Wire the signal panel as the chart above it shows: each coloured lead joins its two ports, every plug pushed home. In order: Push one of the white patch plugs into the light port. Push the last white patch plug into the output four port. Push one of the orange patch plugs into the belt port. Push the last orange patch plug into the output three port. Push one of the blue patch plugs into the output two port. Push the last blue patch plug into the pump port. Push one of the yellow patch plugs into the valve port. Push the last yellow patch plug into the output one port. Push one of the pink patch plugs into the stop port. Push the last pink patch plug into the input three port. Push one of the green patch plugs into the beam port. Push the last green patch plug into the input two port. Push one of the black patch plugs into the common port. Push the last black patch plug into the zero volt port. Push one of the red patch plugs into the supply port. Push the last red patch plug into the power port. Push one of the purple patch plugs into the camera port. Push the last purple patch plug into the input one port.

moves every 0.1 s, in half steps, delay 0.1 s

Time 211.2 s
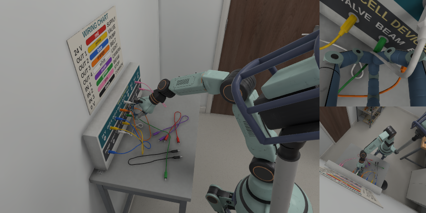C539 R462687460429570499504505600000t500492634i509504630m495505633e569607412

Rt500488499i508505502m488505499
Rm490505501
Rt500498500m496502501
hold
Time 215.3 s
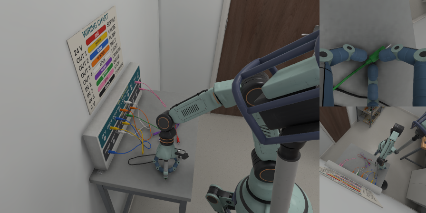C539 R504705385497592461411480459020t500483632i517510631m485510632e578600397

R500516500i497498501
Rt500504500m504497500
Rm504497500
Rt500499500m500499500
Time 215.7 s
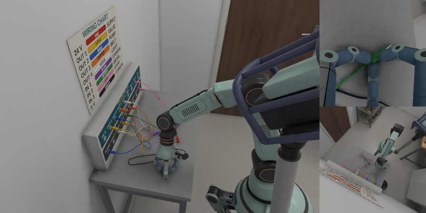C539 R504705385497592461411480459013t500488632i518510631m490507633e578600397

Rt500500499i499499501m501498499
R498512499t500503498i496498499m504496496
R500508500t500505497i493496498m507495495
R499502497i492496498m508495495
R500494496t500505497i493496498m508494494
R500480496t500506497i496498500
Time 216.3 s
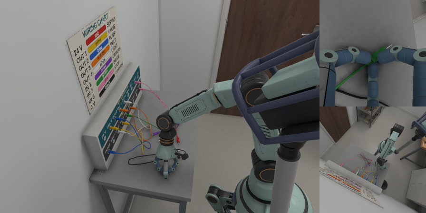C539 R504705385498592461411481459009t500489632i513507628m491507632e578600397

R499466497i500500502m507494494
R501454498t500504497i503502503m505494495
R501452498t500504498i499500501m506495496
R500468500
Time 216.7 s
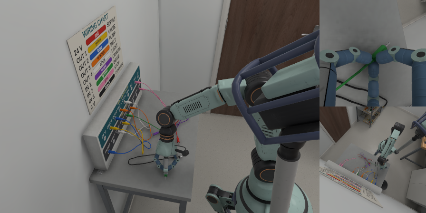C539 R504696384497592461411480459008t500490632i513507630m491507633e582598396

hold
hold
hold
R502466519497514501500
